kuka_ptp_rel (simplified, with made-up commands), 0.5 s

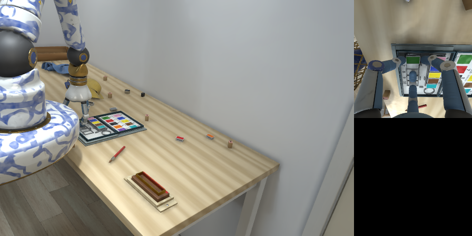R joints -50 36 -13 134 35 14 33, 315 193 25, 0 0 -100, 88 -48 0, 37, tips 0 -26 146, 24 14 147, -22 12 146. Torso joints 572. Base. Camera -121 -761 517, 65 65 -40, 74 -67 12

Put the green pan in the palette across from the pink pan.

PTP_REL {A1 -2.41, A2 -2.72, A3 -3.56, A4 0.29, A5 -1.44, A6 3.14, A7 2.11}
GRIP(40.1)
SET_thumb({thumb_x 0.0, thumb_y -2.6, thumb_z 0.7})
SET_index({index_x 0.9, index_y 0.5, index_z 0.0})
SET_middle({middle_x -0.6, middle_y 1.3, middle_z 0.0})
